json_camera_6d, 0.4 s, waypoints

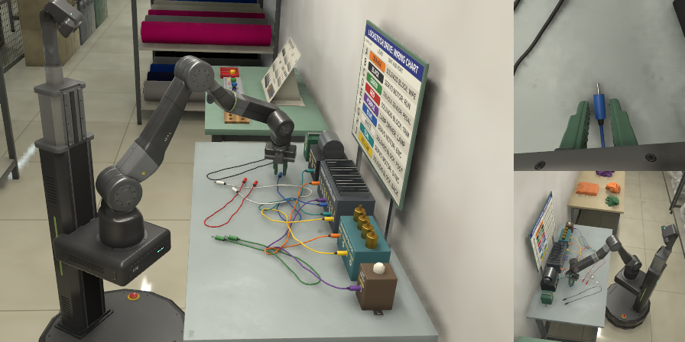R 88 1 2078, 2 73 68, 98 13 -16, 22. Base. Camera 921, 5 -90 -43
{"arm": {"position": [0.088, 0.001, 2.078], "rotation": [0.203, -0.667, 0.717, 0.979, 0.125, -0.160], "gripper": 0.022}, "base": [0.000, 0.000, 0.000]}

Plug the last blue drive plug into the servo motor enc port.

{"arm": {"position": [0.088, 0.010, 2.081], "rotation": [0.203, -0.668, 0.716, 0.979, 0.125, -0.161], "gripper": 0.000}, "base": [0.000, 0.000, 0.000]}
